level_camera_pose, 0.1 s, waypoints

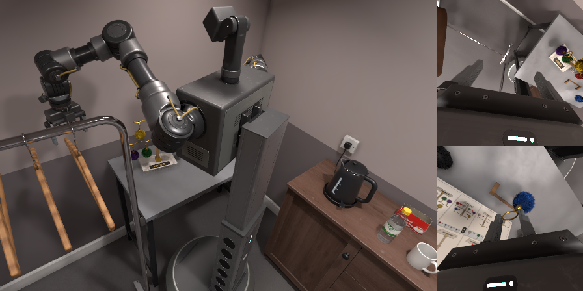R 88 852 1232, -9 99 -5, 2 -5 -100, 35. L -519 627 819, 0 100 0, 57 0 82, 110. Base. Camera 1038, 6 60 79, 99 -10 0
R522713558491599495502495400035 L370657455500600500557500582110 B500500500

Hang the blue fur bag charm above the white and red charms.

R515709556490599498510499400033 B500500501
